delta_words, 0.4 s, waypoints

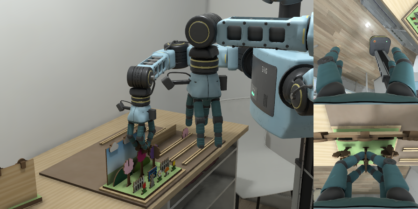R -53 537 1302, 0 100 -1, 52 1 85, 0, tips 19 -7 130, 19 6 131, -19 6 131, -19 -7 131. L 99 341 901, 0 100 0, -12 0 99, 112, tips 19 66 131, 19 -66 131, -19 -66 131, -19 66 131. Base. Camera 676, 0 30 95, 100 1 0

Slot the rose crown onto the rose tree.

R down 8 away 1 tipaway 1 tipright 2 open 1t500523485i500463470m500464470r500537470 L right 0 tipaway 0 B500500500
